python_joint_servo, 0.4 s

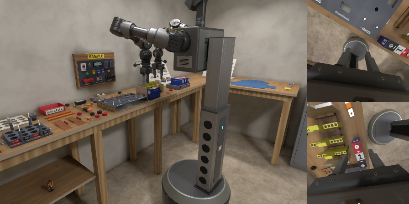R joints 113 -2 -127 106 -48 13 100, 460 -37 1033, 0 -1 -100, -100 -8 0, 62. L joints 108 25 -120 135 -63 -3 34, 379 193 1032, 0 0 -100, 34 -94 0, 46. Torso joints 844. Base. Camera -631 1183 1321, 65 -69 -30, -73 -68 0
right.servo_j([1.978, -0.029, -2.223, 1.850, -0.840, 0.228, 1.743])
right.gripper.move(0.062)
left.servo_j([1.883, 0.441, -2.088, 2.356, -1.105, -0.056, 0.600])
left.gripper.move(0.046)
torso.move(0.844)
base.move(0.000, 0.000, 0.000)

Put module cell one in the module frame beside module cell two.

right.servo_j([1.977, -0.025, -2.223, 1.854, -0.839, 0.225, 1.742])
left.servo_j([1.882, 0.435, -2.087, 2.351, -1.106, -0.054, 0.602])
base.move(0.000, 0.000, 0.077)
